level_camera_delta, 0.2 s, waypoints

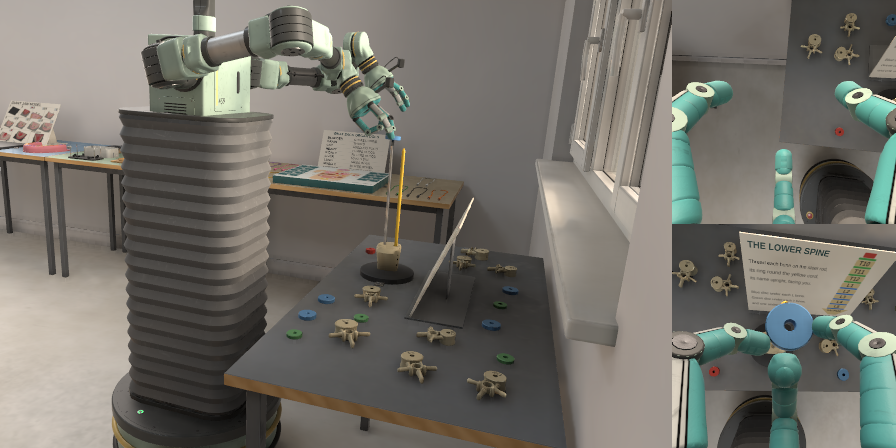R 140 146 1495, 59 77 -26, -62 21 -76, 36, tips 0 -21 133, 31 18 148, 18 -10 95. L 198 87 1819, 59 80 -4, 19 -20 -96, 89, tips 0 56 146, 49 -29 147, -39 -23 147. Base. Camera 523, 1 25 97, 100 -5 0

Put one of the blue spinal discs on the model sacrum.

R499510501500500500496t500501499i497497499m500500500 L500500501500500500499t500500500i500500500m499500500 B500500500
